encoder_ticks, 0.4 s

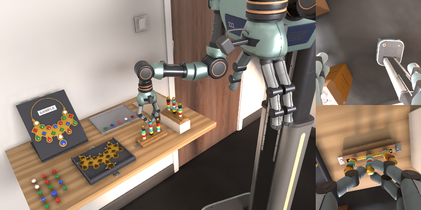R joints 1 -2 101 -2 -102 169, 424 -224 109, 0 0 -100, -98 -19 0, 7, tips 0 -12 146, 12 13 146, -12 10 146. L joints 16 99 129 -73 97 -52, 349 385 495, 0 0 -100, 0 -100 0, 126, tips 0 75 145, 12 -74 147, -12 -74 147. Torso joints 896. Base. Camera 630 745 739, -22 -84 -49, -95 29 -8
2064,2020,3196,2021,884,3968,7,0,-12,146,12,13,146,-12,10,146,2232,3177,3510,1220,3152,1459,126,0,75,145,12,-74,147,-12,-74,147,896,0,0,2048

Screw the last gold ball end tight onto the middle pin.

2064,2019,3197,2019,884,3962,18,0,-18,146,12,17,146,-12,17,146,2233,3176,3510,1220,3153,1459,126,0,75,145,12,-74,147,-12,-74,147,896,0,0,2048
